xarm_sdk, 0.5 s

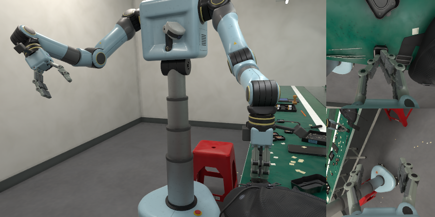R 616 -184 288, 4 63 -78, 53 -67 -52, 76. L 519 450 33, 0 0 -100, 99 12 0, 0. Camera 1142 469 354, -88 -43 -20, -43 90 -5
right.set_servo_cartesian([616.2, -184.4, 287.9, -146.2, -20.9, 24.5])
right.set_gripper_position(621)
left.set_servo_cartesian([519.2, 450.5, 33.3, -179.7, 0.0, 97.1])
left.set_gripper_position(0)

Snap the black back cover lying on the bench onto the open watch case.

right.set_servo_cartesian([616.1, -184.4, 287.9, -146.2, -20.9, 24.5])
left.set_servo_cartesian([518.0, 451.4, 22.4, -179.7, 0.0, 97.2])
left.set_gripper_position(3)
